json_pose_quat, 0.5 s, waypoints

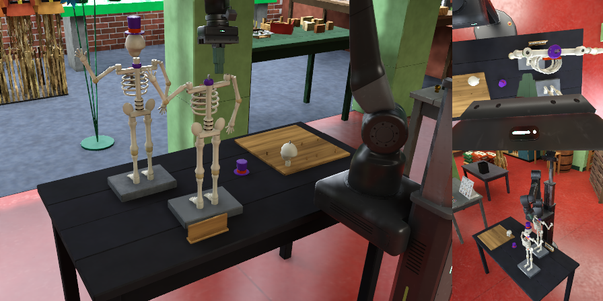R 442 289 446, -25 11 -96, 6 99 9, 0. Base. Camera -625 1006 814, 73 -52 -44, -56 -83 3
{"arm": {"position": [0.442, 0.289, 0.446], "rotation": [0.127, -0.025, -0.990, -0.051], "gripper": 0.000}, "base": [0.000, 0.000, 0.000]}

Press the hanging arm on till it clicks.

{"arm": {"position": [0.388, 0.294, 0.496], "rotation": [0.003, -0.047, -0.999, -0.001]}}
